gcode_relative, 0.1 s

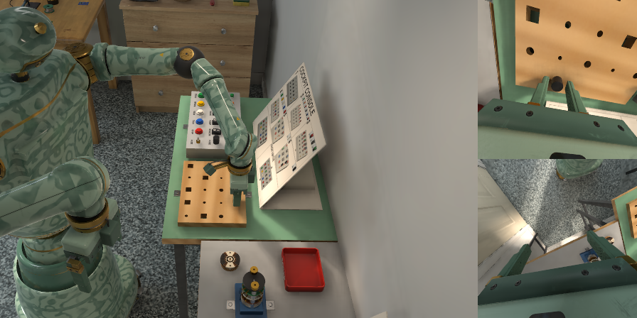R 425 -308 259, 0 0 -100, 0 100 0, 110. L 583 137 21, -1 1 -100, -28 96 1, 33. Base. Camera 763 -707 969, -15 72 -68, 96 26 5

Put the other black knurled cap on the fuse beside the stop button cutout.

T2 G91 G1 X0.3 Y0.0 Z-0.3 A0.0 B0.0 C0.0 S30.2
